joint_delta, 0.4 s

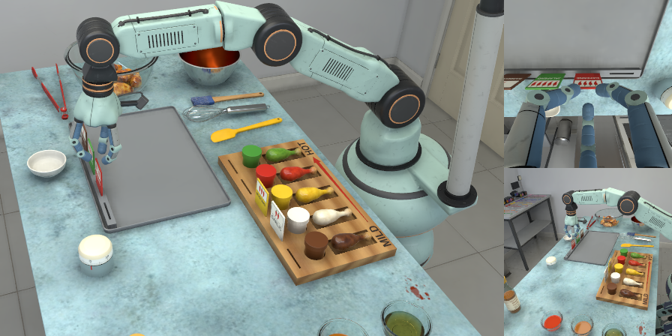R joints 6 44 40 2 81 -65, 655 -60 110, 8 1 -100, 51 86 5, 26, tips 0 -21 147, 18 11 146, -19 11 147. Torso joints 216. Base. Camera 822 978 871, -36 -71 -61, -91 41 7

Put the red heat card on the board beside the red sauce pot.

R500504544499451496490t500506500i496498500m504497500 B500500500
